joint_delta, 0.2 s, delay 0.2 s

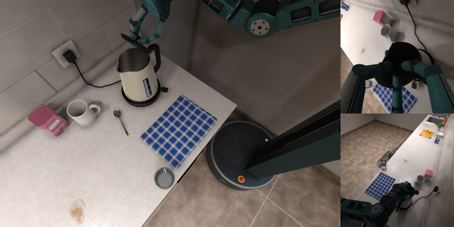R joints -14 44 67 74 -72 106, 629 332 289, 20 65 -73, 2 -75 -66, 19, tips 0 -17 150, 16 9 151, -15 9 150. Torso joints 843. Camera 225 638 723, 28 -33 -90, -76 -65 0

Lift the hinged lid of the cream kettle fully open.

R547464498631509447484t500504498i491495495m508495496
